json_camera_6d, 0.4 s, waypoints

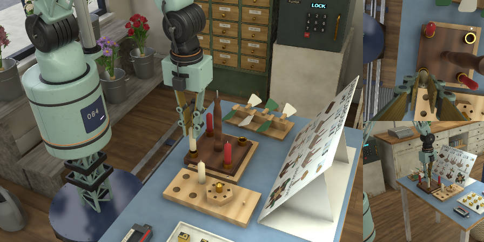R 31 24 1152, 7 81 58, 87 23 -44, 19. Camera 1666, -7 -81 -58
{"arm": {"position": [0.031, 0.024, 1.152], "rotation": [0.490, -0.534, 0.689, 0.869, 0.234, -0.436], "gripper": 0.019}}

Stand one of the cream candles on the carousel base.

{"arm": {"position": [0.032, 0.033, 1.157], "rotation": [0.490, -0.534, 0.690, 0.869, 0.234, -0.436], "gripper": 0.011}}
